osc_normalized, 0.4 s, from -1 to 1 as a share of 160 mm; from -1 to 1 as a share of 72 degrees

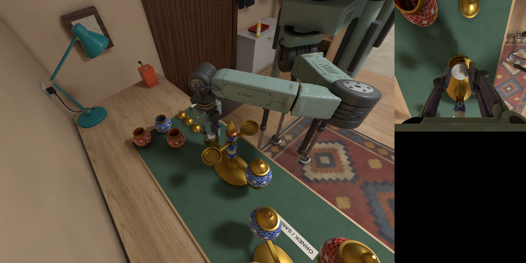R 655 -51 129, 0 0 -100, -100 4 0, 37. Base. Camera 926 312 664, -34 -57 -75, -76 63 -14

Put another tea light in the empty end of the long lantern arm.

[0.002, 0.001, -0.076, 0.000, 0.000, 0.000, 0.44, 0.000, 0.000, 0.000]
